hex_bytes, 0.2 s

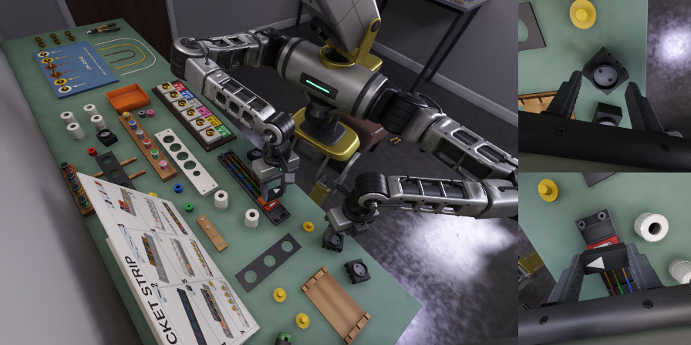R 95 596 399, 9 99 -15, -88 1 -48, 51. L 270 631 298, 0 100 0, 95 0 32, 53. Base. Camera 696, 7 79 61, 100 -9 0

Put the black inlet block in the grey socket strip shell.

8967AB9038288046B9960800800800800800800839800800800
